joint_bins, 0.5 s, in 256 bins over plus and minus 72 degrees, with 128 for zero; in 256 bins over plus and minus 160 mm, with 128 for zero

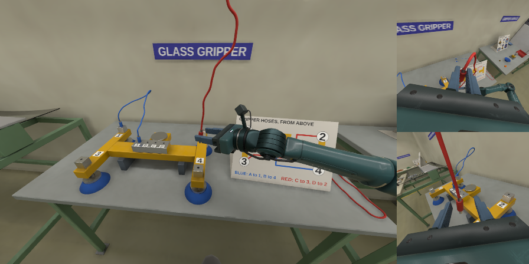R joints 79 43 -82 115 -133 22 38, 508 20 275, 52 82 -24, 85 -53 0, 52. L joints 152 26 -94 57 -54 76 6, 465 96 733, 68 -56 -47, -64 -77 0, 15. Torso joints 373. Base. Camera 119 7 524, 85 7 -52, 8 -100 0

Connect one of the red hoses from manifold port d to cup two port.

133 124 127 128 132 136 128 20 128 128 128 128 128 128 128 0 128 128 128 128
